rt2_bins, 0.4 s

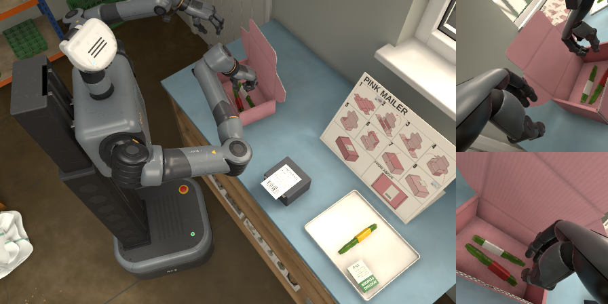R 480 154 132, -13 -1 -99, 99 8 -13, 19, tips 17 29 123, 25 64 125, 6 65 125, -13 40 67. L 423 385 223, 25 0 -97, -88 42 -22, 38, tips 17 -20 123, 26 -74 125, 6 -74 124, -13 -40 67. Base. Camera 279 -788 1288, 6 51 -86, 97 -24 -7

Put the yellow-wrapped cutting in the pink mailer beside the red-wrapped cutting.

0 136 40 134 130 110 94 206 128 128 128 128 128 128 128 128 128 128 128 128 128 128 128 128 128 128 154 128 128 128 128 128 128 128 128 128 128 128 128 128 128 128
